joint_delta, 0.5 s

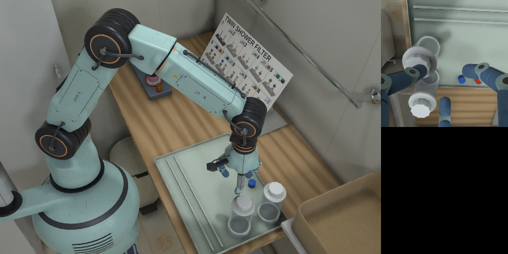R joints 123 28 98 8 59 -106, -282 -428 1050, 0 0 -100, 93 -37 0, 54, tips 0 -35 146, 31 18 146, -30 18 146. Torso joints 278. Base. Camera -811 -107 1950, 63 -22 -75, -32 -95 1

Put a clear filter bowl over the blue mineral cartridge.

R537546448493503437501t500500500i500500500m500500500 B500500500
